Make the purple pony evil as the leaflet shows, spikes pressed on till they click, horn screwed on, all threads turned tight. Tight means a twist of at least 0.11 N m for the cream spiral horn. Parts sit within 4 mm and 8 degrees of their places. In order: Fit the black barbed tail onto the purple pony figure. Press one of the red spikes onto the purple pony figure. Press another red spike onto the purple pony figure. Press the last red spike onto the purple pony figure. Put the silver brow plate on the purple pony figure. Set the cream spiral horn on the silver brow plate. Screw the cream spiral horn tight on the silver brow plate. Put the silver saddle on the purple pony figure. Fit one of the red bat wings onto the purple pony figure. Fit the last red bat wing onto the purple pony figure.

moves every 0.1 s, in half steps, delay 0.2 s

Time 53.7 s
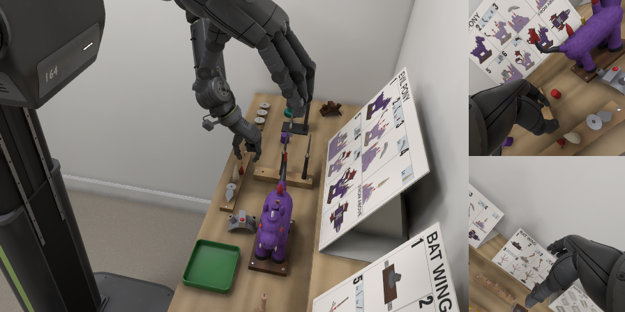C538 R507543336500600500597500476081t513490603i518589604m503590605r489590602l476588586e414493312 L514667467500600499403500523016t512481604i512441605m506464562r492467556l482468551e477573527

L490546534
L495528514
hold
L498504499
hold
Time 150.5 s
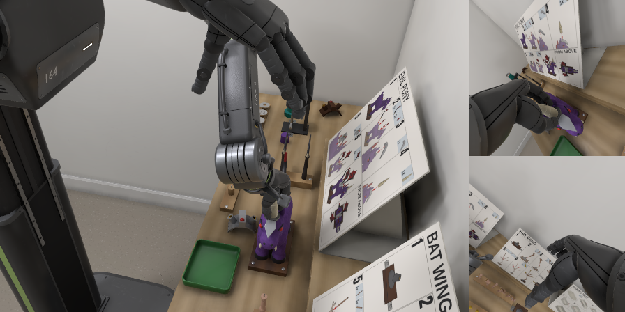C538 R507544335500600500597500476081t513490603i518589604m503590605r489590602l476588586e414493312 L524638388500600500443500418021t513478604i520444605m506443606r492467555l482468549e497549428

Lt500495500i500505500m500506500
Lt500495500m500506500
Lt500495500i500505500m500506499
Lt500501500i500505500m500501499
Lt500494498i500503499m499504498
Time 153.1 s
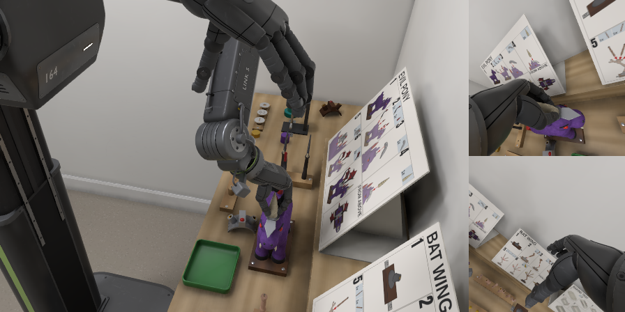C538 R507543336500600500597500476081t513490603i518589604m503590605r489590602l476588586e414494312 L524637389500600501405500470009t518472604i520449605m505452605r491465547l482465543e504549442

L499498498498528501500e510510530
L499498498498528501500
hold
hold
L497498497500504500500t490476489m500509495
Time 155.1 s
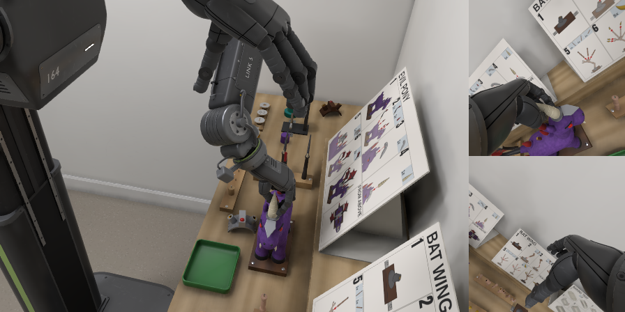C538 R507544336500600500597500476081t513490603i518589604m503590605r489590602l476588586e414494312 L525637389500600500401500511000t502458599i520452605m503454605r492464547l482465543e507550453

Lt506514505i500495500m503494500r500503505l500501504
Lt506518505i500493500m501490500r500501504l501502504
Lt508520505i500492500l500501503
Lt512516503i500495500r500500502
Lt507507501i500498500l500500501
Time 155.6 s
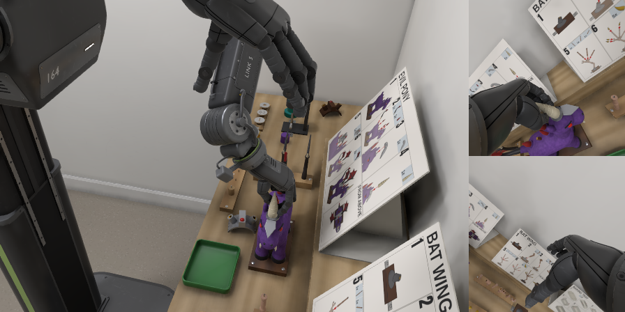C538 R507543336500600500597500476081t513490603i518589604m503590605r489590602l476588586e414494312 L524637389500600500401500511007t504468602i520447605m505449605r492466551l482466546e507550453

Lt503500500l500500501
Lt499497500i500501500r500500502l500500501
Ll500500501
Lr500500502l500500501
hold
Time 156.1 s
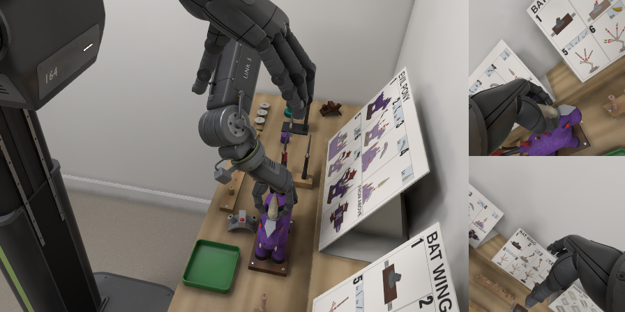C538 R507544335500600500597500476081t513490603i518589604m503590605r489590602l476588586e414494312 L524637388500600500401500511025t514480604i520443605m505444605r492466553l482466548e507550453

hold
Ll501501501
hold
hold
L499498502500484500500t500499500
L499498502500466500500
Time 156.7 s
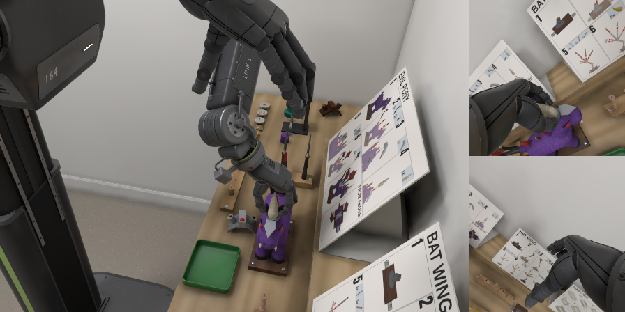C538 R507544335500600500597500476081t513490603i518589604m503590605r489590602l476588586e414494312 L524637388500600500401500511022t513479605i520443605m505444605r492466555l482467550e507550453

L499500502500438500500
L499500502500416500500e482526443
L499500502499404498500e475510422
L498498501499406498500e469486417
L498496501499432498500
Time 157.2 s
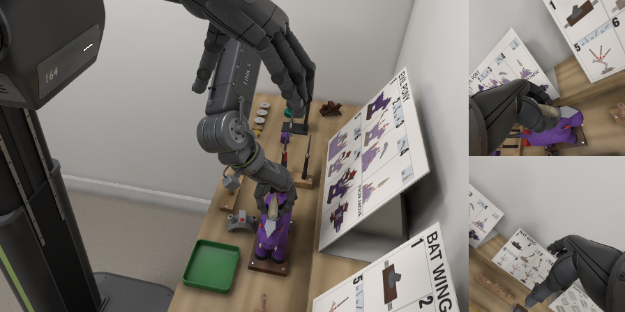C538 R507544335500600500597500476081t513490603i518589604m503590605r489590602l476588586e414494312 L524637388499600500401499485022t513478605i520443605m505444605r492466555l482467550e506553449

Le483484459
hold
Lt500497500i500502500m500502500
Lt500495500i500504500m500505500
hold
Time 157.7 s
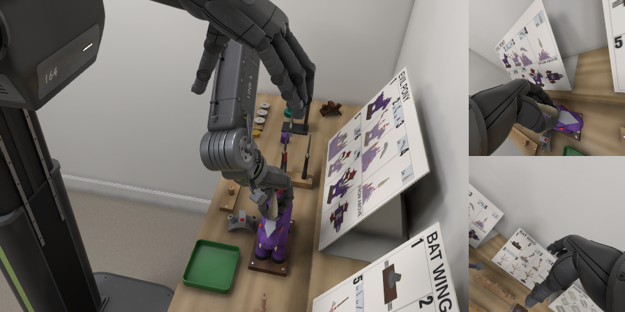C538 R507544335500600500597500476081t513490603i518589604m503590605r489590602l476588586e414493312 L524637388500600500416500445021t513478605i520443605m505444605r492466555l482467550e502551438

Lt500495500i500504500m500505500
Lt499500500i500504500m500505500
Li500504500m501500500
Lt500493498i500502499m500503498
Lt502482494i499505498m500507497r500500498l500500499
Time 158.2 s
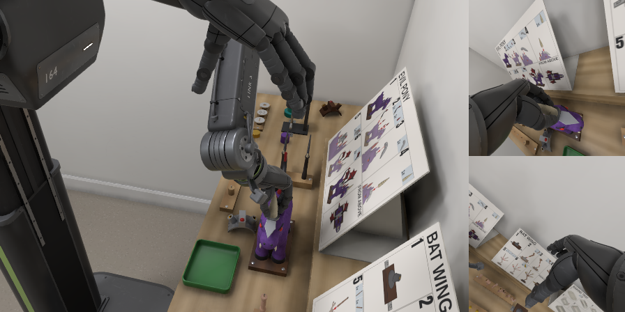C538 R507544335500600500597500476081t513490603i518589604m503590605r489590602l476588586e414493312 L524637388500600500417500445014t513474605i520448605m505448606r492466555l482467550e502551437

Lt503473489i498509496m499511495l500500498
Lt504472488i498511496m499512494r500500497l501500498
L499498502500502500500i498512496l501500498
L499498502500514500500t505474489m499513494r500500498l501499498e505504509
L499498504500530500500r500500498l500500498e512506528
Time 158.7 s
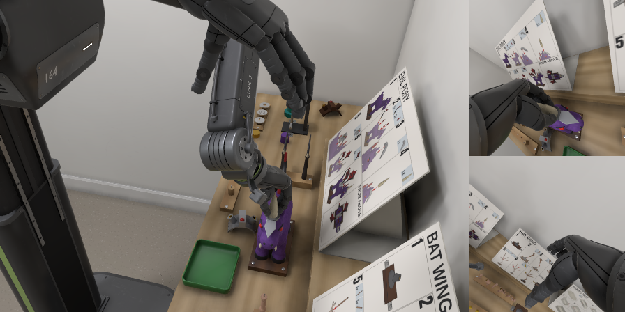C538 R507543335500600500597500476081t513490603i518589604m503590605r489590602l476588586e414493312 L524637388500600500417500445010t512472604i520449605m505449605r492466553l482467548e502551437

L499498504500542500500i498512495r500500498l500500498e516512535
L499498504500546500500e516510545
L499498504500536500500r500500498l500500498
L499498502
hold
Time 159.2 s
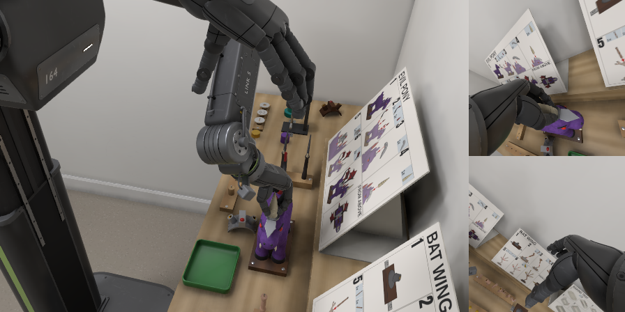C538 R507543335500600500597500476081t513490603i518589604m503590605r489590602l476588586e414494312 L524637388500600500407500464009t514472604i520449605m504451605r492466551l482467545e504552442

Lt501475488m501510494r500499498l500499499
Lt500478490i498510496m501509495
Lt499481492i498509497m501507496
L501498502500508500500t499478490i498512495m500510495r500499499l500499499
L499498502500522500500t499475489i498513495m500511495
L499498502500528500500
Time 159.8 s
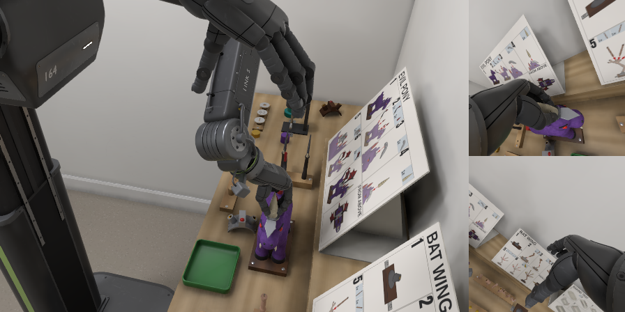C538 R507543335500600500597500476081t513490603i518589604m503590605r489590602l476588586e414493312 L524637388500600500405500470009t515471604i520449605m505450605r492466548l482466543e504552445

L499498502498524501500r499499499
hold
hold
hold
Lt496476489
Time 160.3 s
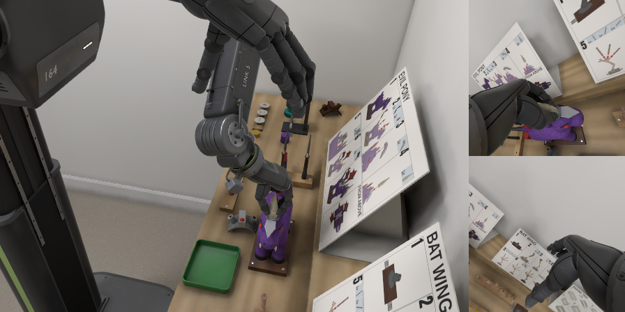C538 R507543335500600500597500476081t513490603i518589604m503590605r489590602l476588586e414493312 L524637389500600500402500483008t516471604i521449605m504451605r491464547l482465542e505551447

L500498500500502500500
L500498500500516500500
L498498501500528500500
L498498501500528500500
hold
Lt494476489
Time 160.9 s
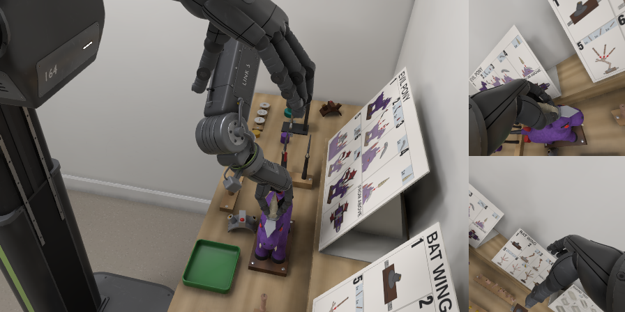C538 R507543335500600500597500476081t513490603i518589604m503590605r489590602l476588586e414493312 L524637389500600500401500489008t516471604i521449605m504451605r491464547l482465542e506550448

hold
hold
L498498499498518501500e505502517
L498498501498530501500t492476489i497513495e508508529
L498498501498530501500
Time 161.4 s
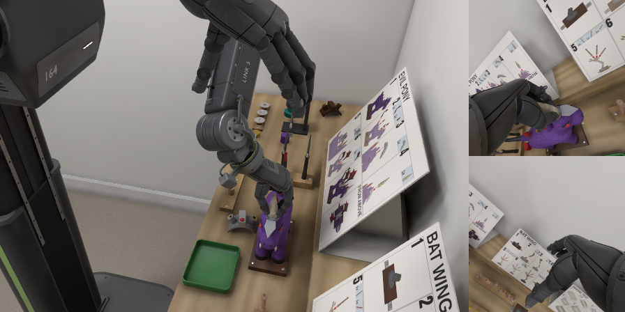C538 R507543335500600500597500476081t513490603i518589604m503590605r489590602l476588586e414493312 L524637389500600501400500497008t517471604i521449605m504452605r491464547l482465542e506550449

hold
hold
hold
Lt490476488m501508495
hold
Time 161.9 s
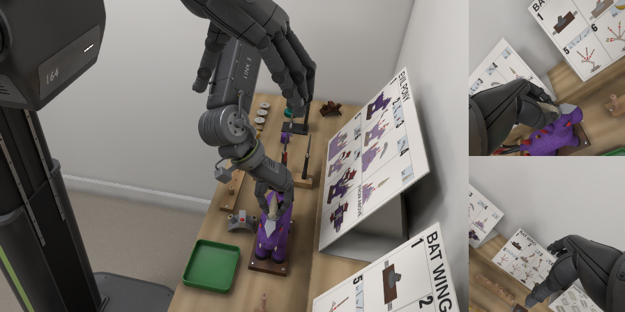C538 R507543335500600500597500476081t513490603i518589604m503590605r489590602l476588586e414494312 L524637389500600500401500510008t517471604i520448605m504453605r491464547l482465542e507550453

Lt495488496i498507498m500504498
Lt501500500i500501500m499500500
Lt500501500i500499500m499499500
Lt500501500i500499500m500498500
Lt499502500i500498500m500497500
Lt499502500i500497500m500497500
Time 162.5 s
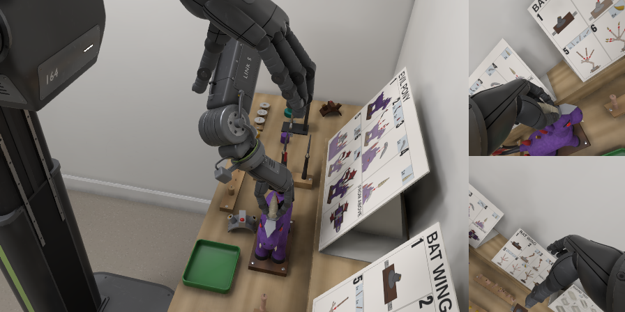C538 R507544335500600500597500476081t513490603i518589604m503590605r489590602l476588586e414494312 L524637389500600500401500511011t518473604i520447605m503452605r491464547l482465542e507550453

Lt498505500i500496500m501492500r500501503l500501502
Lt497504500i500498500m501492500l500501504
Lt497503500m502493500r500502506
Lt497501500m501498501r500500504l501501505
Lm501501501r500500502
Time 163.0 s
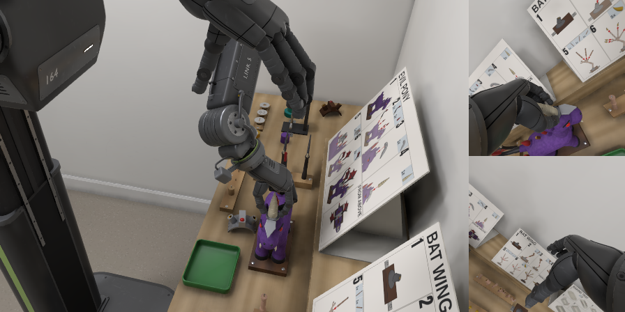C538 R507544335500600500597500476081t513490603i518589604m503590605r489590602l476588586e414494312 L524637388500600500401500511022t515477605i520443605m504443605r491465549l481466545e507550453

Lm500502500r500500502l501501503
hold
Lr500500502l500500501
hold
Lr500500501
L499496502
L499486502e501508512
Re504496499 L499468502e504496515
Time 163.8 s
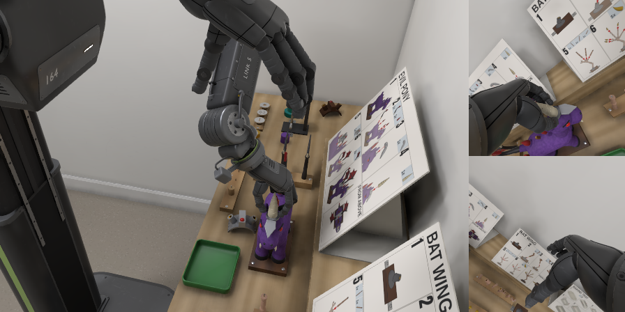C538 R507544335500600500597500476081t513490603i518589604m503590605r489590602l476588586e414494312 L524637388500600500401500511022t513478605i520443605m505443605r491466555l482467550e507550453

L499444502e504478515
L499426502e503458518
L498424501e503452518
Re504500501 L499436502e501460512
L499458502
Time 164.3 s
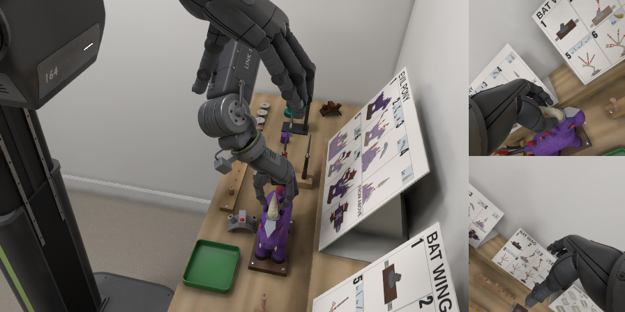C538 R507544335500600500597500476081t513490603i518589604m503590605r489590602l476588586e414494312 L524631388500600500401500511022t513478605i520443605m505443605r491466555l482467550e508548456

hold
hold
hold
hold
Lt500501500i500499500
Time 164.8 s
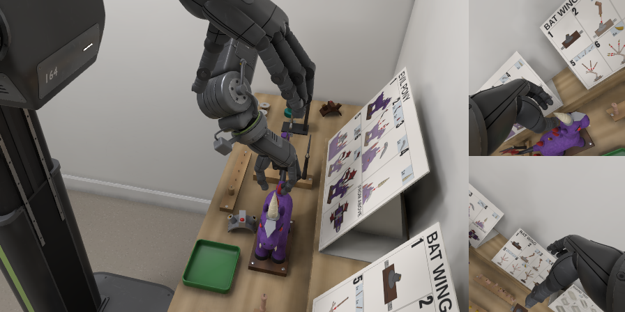C538 R507544335500600500597500476081t513490603i518589604m503590605r489590602l476588586e414494312 L524622388500600500401500511022t513478605i520443605m505443605r491466555l482467550e508542458

Lt500508502i499491502m500506497
Lt499519501i497479501m499516482
Lt500527499i495473499m500520466
Lt500525497i495477497m501512464
Li495487497
Lm500500490
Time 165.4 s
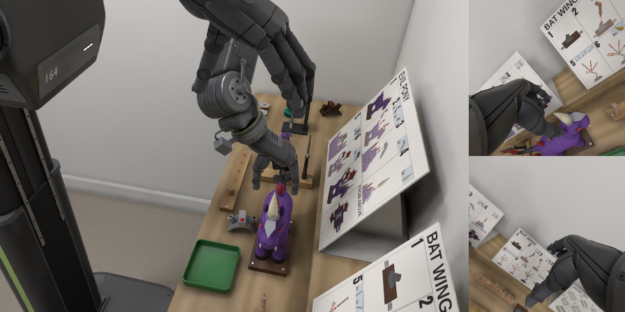C538 R507544335500600500597500476081t513490603i518589604m503590605r489590602l476588586e414494312 L524622388500600500401500511045t512499605i517420606m505463580r491466555l482467550e508542458

Lm500500496
hold
L499494502t500490501i499505501m500500499
L497482503t500484501i500511501
L490480515t500485501i500511501
L472490534t500487500i500512500
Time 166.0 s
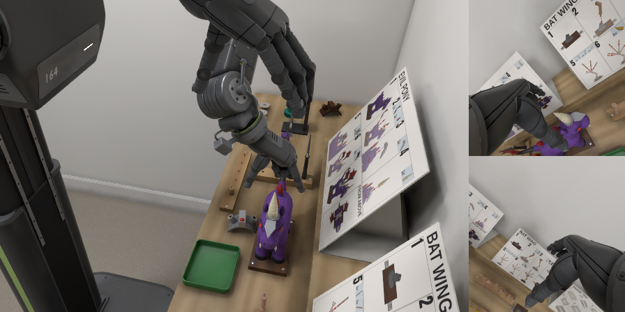C538 R507544335500600500597500476081t513490603i518589604m503590605r489590602l476588586e414494312 L524622388500600500401500511058t513509604i513412604m505463562r491466555l482467550e508542458

L455514558500498500500t500487500i500512500
L441542574t500493500i500512500e503504528
L434562584500496500500t500495500i500505500e503504518
L428574588500496500500i500505500e503518518
L426576588500496500500e504534524
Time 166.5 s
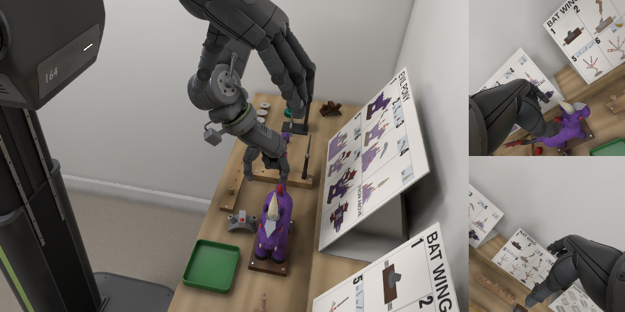C538 R507544335500600500597500476081t513490603i518589604m503590605r489590602l476588586e414494312 L520622393500600500401500511029t513488604i513430605m505463562r491466555l482467550e508541462

L427580590i500503500e501556529
L433582590500496500500t501490498i501511498m500500498r500500499l500500499e501564533
L441588588501496502500t500497500i500503500m500501500r500500501l501500500
L461596585501496502500t500501500i500499500m500500501
L486604578500496500500m500500501l500500501
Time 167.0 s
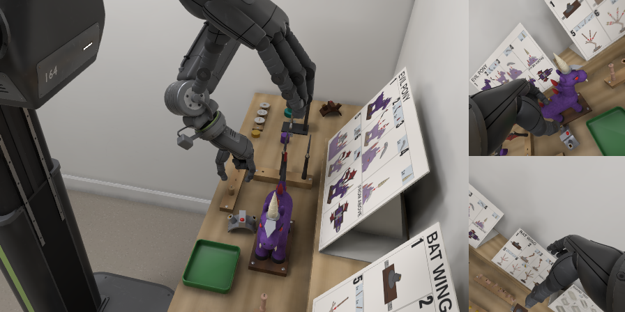C538 R507543335500600500597500476081t513490603i518589604m503590605r489590602l476588586e414493312 L505638412501600500400501508020t513484604i513439605m505463562r491466555l482467550e509548467

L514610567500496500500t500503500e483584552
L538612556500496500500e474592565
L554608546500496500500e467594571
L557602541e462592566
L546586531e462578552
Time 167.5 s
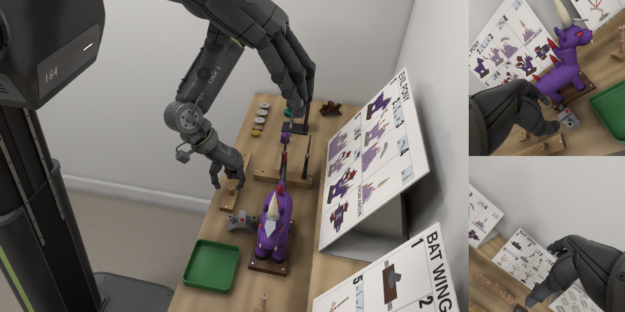C538 R507543335500600500597500476081t513490603i518589604m503590605r489590602l476588586e414494312 L503658426500600500400500505021t513484604i513438605m505463562r491466556l482467550e507564476

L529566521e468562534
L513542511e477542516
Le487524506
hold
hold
